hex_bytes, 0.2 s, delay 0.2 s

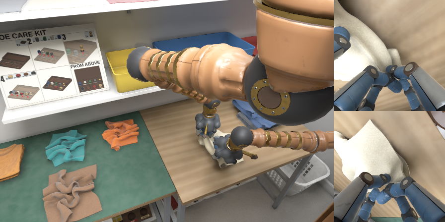R 277 851 685, -4 91 41, -92 12 -37, 1, tips 0 -9 177, -21 0 142, -2 12 177, -47 0 179. L 217 853 831, 4 98 18, -87 12 -48, 5, tips 0 3 174, -21 0 142, -3 -22 179, -47 0 179. Base. Camera 920, 0 64 77, 100 -1 0

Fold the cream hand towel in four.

81883F8467F07FA807FFF80080080080080080080080080080080080080483F8477DE8017FFFFF800800800800800800800800800800800800800800800
